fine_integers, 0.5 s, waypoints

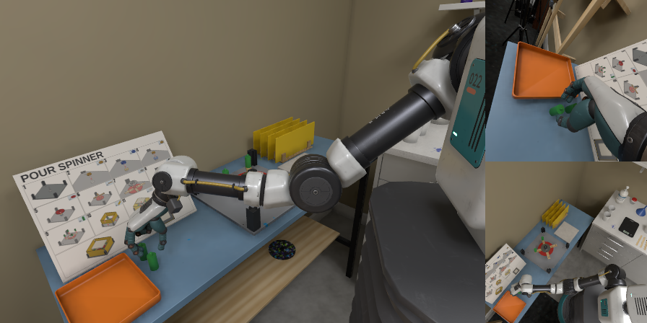R 634 -98 74, 0 0 -100, 87 50 0, 35, tips 15 22 124, 24 72 125, 7 72 126, -10 40 66, -22 39 59. Base. Camera 229 357 573, 27 -86 -44, -96 -28 -5
63383,-9795,7368,-15772,-27155,14,3488,1480,2198,12435,2382,7171,12506,652,7202,12571,-978,4029,6567,-2156,3941,5919,0,0,0

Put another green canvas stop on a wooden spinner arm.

63673,-10093,4244,-15645,-27226,14,3501,1470,2210,12435,2380,7176,12504,650,7197,12575,-982,4045,6570,-2133,3939,5851,3,6,3
